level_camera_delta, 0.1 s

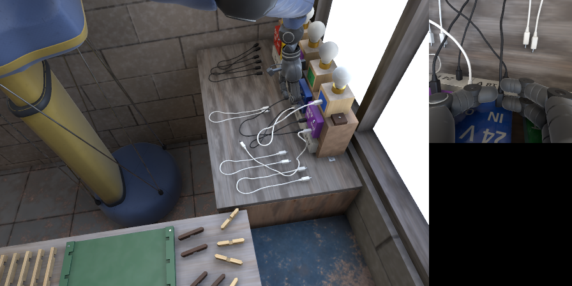R 211 802 764, 9 99 -15, -14 16 98, 4, tips 0 -15 159, 15 9 160, -15 13 160. Camera 1683, -8 81 58, 100 10 0

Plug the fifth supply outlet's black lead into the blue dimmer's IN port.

R500500500500500500506t500496500i500509500m500505500
